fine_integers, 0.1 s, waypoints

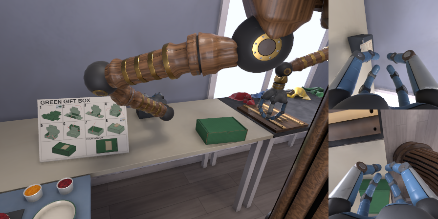R 440 -346 140, 0 0 -100, -60 80 0, 22, tips 0 -21 179, 21 0 179, 0 21 179, -21 0 179. L 787 292 167, 98 0 -17, 12 70 70, 37, tips 0 28 179, 29 0 179, 0 -29 179, -28 0 179. Base. Camera -253 598 632, 84 -32 -44, -34 -94 4
44003,-34581,14049,-9889,29793,-38,2187,0,-2093,17878,2065,2,17897,-22,2054,17862,-2083,-5,17867,78733,29242,16691,6842,16437,5757,3738,0,2848,17913,2868,12,17887,7,-2850,17890,-2839,-20,17873,0,0,0

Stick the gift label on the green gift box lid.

44101,-34492,14137,-9950,29765,9,2214,0,-2095,17876,2117,-12,17869,-17,2093,17880,-2107,-19,17836,78733,29242,16091,6817,16506,5716,3761,0,2854,17912,2918,12,17900,6,-2885,17904,-2835,-19,17885,-15,73,-2
